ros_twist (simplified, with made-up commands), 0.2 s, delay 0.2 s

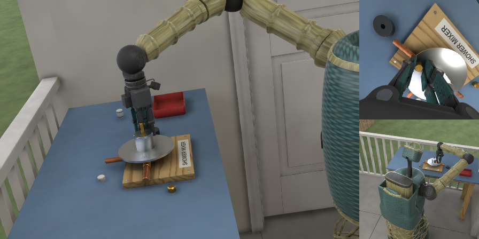R 729 -7 86, 0 0 -100, -67 74 0, 23. Base. Camera 163 1272 702, 30 -87 -39, -95 -27 -15

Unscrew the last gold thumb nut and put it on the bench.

twist: {linear: {x: -0.001, y: 0.001, z: -0.002}, angular: {x: 0.01, y: 0.02, z: -2.03}}
gripper: {position: 0.023}
cmd_vel: {linear: {x: 0.000, y: 0.000}, angular: {z: 0.00}}
